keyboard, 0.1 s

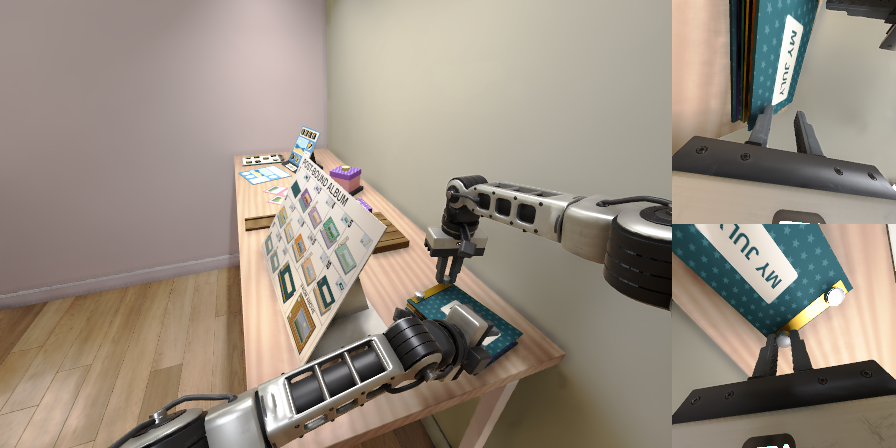R 251 420 496, 0 100 0, -100 0 -4, 18. L 262 419 328, 78 46 42, 40 -89 22, 30. Base. Camera 1277, 0 49 87, 100 0 0

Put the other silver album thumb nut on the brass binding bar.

R> f1 x18
